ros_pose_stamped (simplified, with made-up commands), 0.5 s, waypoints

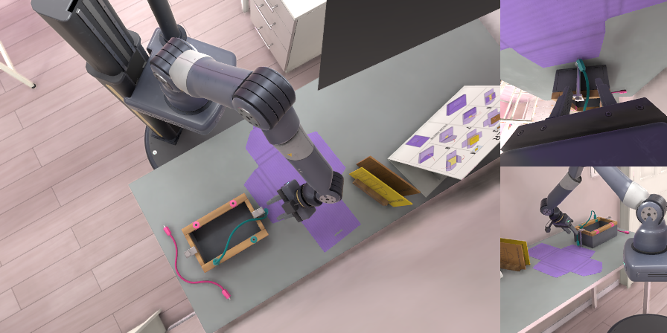R 448 -253 99, -45 -40 -80, 81 -56 -17, 46. Camera 396 -321 1142, -7 16 -99, 94 35 -1
pose: {position: {x: 0.4475, y: -0.2533, z: 0.0987}, orientation: {x: 0.827, y: 0.464, z: -0.310, w: 0.071}}
gripper: {position: 0.0460}

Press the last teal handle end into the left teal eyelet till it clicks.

pose: {position: {x: 0.4611, y: -0.2311, z: 0.0421}, orientation: {x: 0.849, y: 0.457, z: -0.259, w: -0.061}}
gripper: {position: 0.0550}
